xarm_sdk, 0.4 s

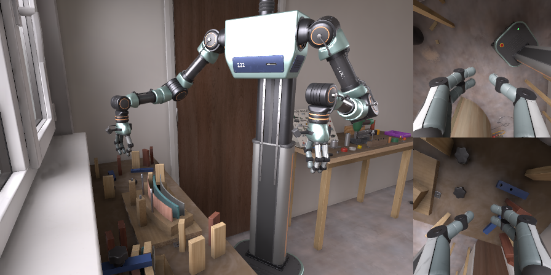R 428 -531 951, -1 0 -100, -4 -100 0, 29, tips 0 -23 146, 12 23 147, -12 23 147. L 305 296 1018, 0 0 -100, -75 -66 0, 23, tips 0 21 145, 12 -19 146, -12 -19 146. Base. Camera 1155 477 1320, -79 -57 -25, -58 81 -1
right.set_servo_cartesian([428.1, -530.8, 951.1, 179.8, 0.4, -2.6])
right.set_gripper_position(196)
right.move_thumb(0.0, -23.4, 145.9)
right.move_index(11.5, 22.8, 147.0)
right.move_middle(-11.5, 22.8, 147.0)
left.set_servo_cartesian([305.4, 296.2, 1018.2, 179.8, 0.1, -48.6])
left.set_gripper_position(157)
left.move_thumb(0.0, 21.0, 145.2)
left.move_index(11.5, -19.5, 146.4)
left.move_middle(-11.5, -19.5, 146.4)
base.move(0.0, 0.0, 0.0)

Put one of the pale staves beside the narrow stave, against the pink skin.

right.set_servo_cartesian([426.8, -528.7, 953.2, 179.7, 0.3, -2.6])
right.move_thumb(0.0, -23.5, 145.9)
right.move_middle(-11.5, 22.9, 146.9)
left.set_servo_cartesian([303.7, 299.1, 1017.9, 179.7, -0.1, -48.6])
left.set_gripper_position(163)
left.move_thumb(0.0, 21.8, 145.2)
left.move_index(11.5, -19.4, 146.3)
left.move_middle(-11.5, -19.4, 146.3)
base.move(-26.5, 48.9, -9.7)
